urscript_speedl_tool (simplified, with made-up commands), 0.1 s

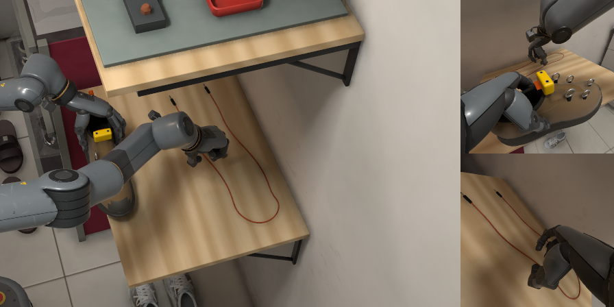R 25 1510 1090, 0 100 -2, 80 2 60, 17, tips 17 23 107, 26 69 109, 6 44 75, -13 40 66. L -226 1468 1094, 13 91 -39, -96 0 -30, 58, tips 17 -10 124, 27 -82 125, 6 -87 124, -16 -89 121. Camera 1558, 4 81 59, 100 -5 0

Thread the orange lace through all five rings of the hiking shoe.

right: speedl(in_tool([-0.005, 0.003, -0.001, 0.00, 0.00, 0.00]), a=5)
right: rq_move(211)
right: set_thumb([0.000, 0.000, 0.000])
right: set_index([0.000, 0.000, 0.000])
right: set_middle([0.000, 0.000, 0.000])
right: set_ring([0.000, 0.000, 0.000])
left: speedl(in_tool([0.000, 0.000, 0.000, 0.00, 0.00, 0.00]), a=5)
left: rq_move(142)
left: set_thumb([0.000, 0.000, 0.000])
left: set_index([0.000, 0.000, 0.000])
left: set_middle([0.000, 0.000, 0.000])
left: set_ring([0.000, 0.000, 0.000])
